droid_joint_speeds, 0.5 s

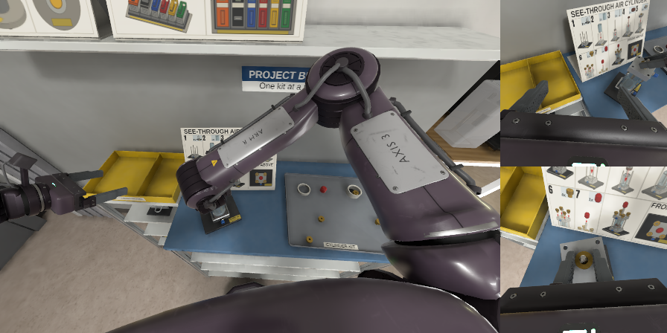R joints 108 -1 -116 108 -67 -29 12, 471 58 203, 62 7 -78, 13 -99 1, 28. L joints 87 105 -92 121 -34 20 -107, 477 332 309, 61 -54 -57, -67 -75 0, 110. Torso joints 846. Base. Camera 131 -11 703, 64 -12 -76, -19 -98 0

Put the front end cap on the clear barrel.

[-0.04, -0.01, -0.04, -0.01, 0.04, -0.06, 0.00, 1.00, 0.00, 0.00, 0.00, 0.00, 0.00, 0.00, 0.00, 0.00, 0.000, 0.000, 0.000, 0.000]
